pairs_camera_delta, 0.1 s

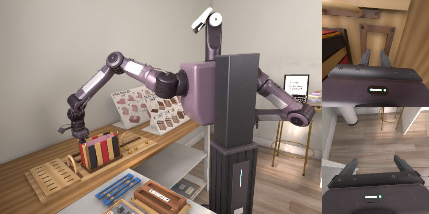R 638 136 1384, 44 53 73, 81 12 -58, 110. L -434 236 1051, 6 96 27, -70 -16 70, 30. Base. Camera 542, -6 -96 -27

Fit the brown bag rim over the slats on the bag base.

R: position x=+0 y=+0 z=+0 rotation rx=+0.0 ry=+0.0 rz=+0.1 | L: position x=+2 y=+12 z=+3 rotation rx=+0.0 ry=+0.5 rz=+0.1 | base forward=+0 left=+0 turn_left=+0.0
